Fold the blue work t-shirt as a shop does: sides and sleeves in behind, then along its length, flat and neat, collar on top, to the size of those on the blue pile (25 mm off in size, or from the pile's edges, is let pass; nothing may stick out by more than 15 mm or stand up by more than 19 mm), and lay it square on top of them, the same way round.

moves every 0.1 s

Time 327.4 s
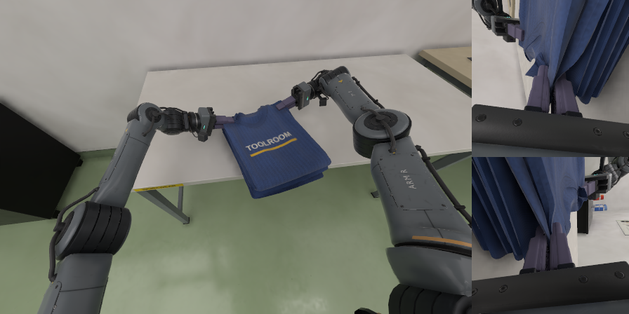C557 R543610379413534465468406487008e585571312 L496610361587534535468594488010e432584261 E477557

Re503501499
hold
hold
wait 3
R500499500500500500510 L500499500500500500510
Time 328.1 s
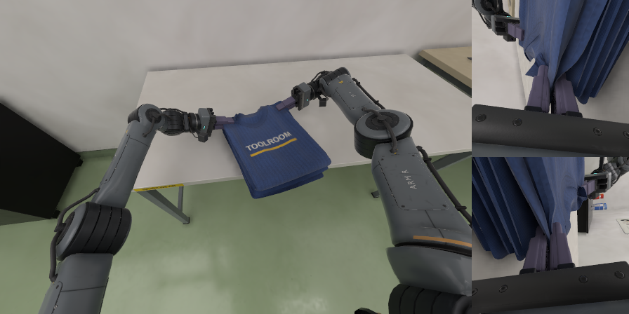C557 R543611379412534466468406488008e586572312 L496610361587534535469594487010e432584261 E477557

R499498499500500500516 L500497500500500500514
R499496499 L501496501
R499495500500500500525 L502495501500500500526
R499496500 L502494500
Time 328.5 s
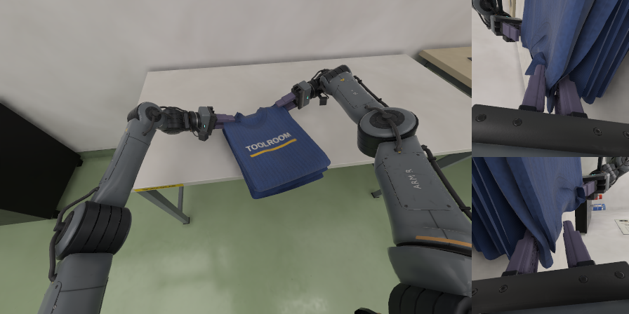C557 R543609379412533465469406488036e587570311 L497609361587534535469594488025e432584261 E477557

R499497499 L502494500
R499497499
hold
R502500501500501499500 L498501499
